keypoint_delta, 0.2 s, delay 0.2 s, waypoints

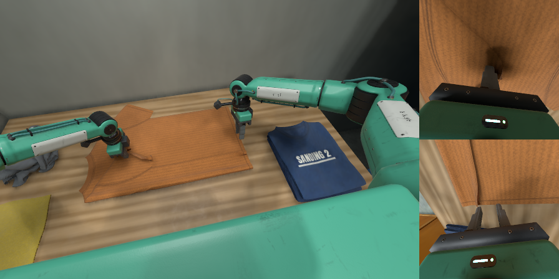R 130 627 475, 7 95 -30, -21 31 93, 34. L -365 691 405, 0 100 -1, -21 1 98, 0. Base. Head -12 54. Camera 1510, 0 82 58, 100 0 0

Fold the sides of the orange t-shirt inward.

R499500501502499499502500499 L494498529500499501500500501 B500500500
